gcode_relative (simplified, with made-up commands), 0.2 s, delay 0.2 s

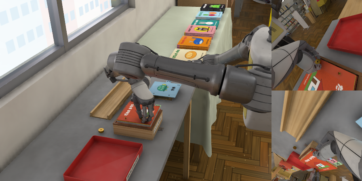R 625 -137 69, 0 100 -4, 0 -4 -100, 0, tips 18 46 133, 18 58 135, 7 49 68, -11 47 60. L 525 14 87, 0 0 -100, 81 -59 0, 16, tips 16 -35 134, 26 -67 135, 7 -68 135, -11 -47 60. Base. Camera 139 1069 816, 32 -82 -47, -94 -34 -5

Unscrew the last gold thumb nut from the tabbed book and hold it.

T1 M100 (thumb) 0.0 0.0 1.0
T2 G91 G1 X0.0 Y-0.4 Z-0.8 A-0.2 B0.1 C25.6 S0.8
T2 M100 (index) -0.2 1.5 -0.3
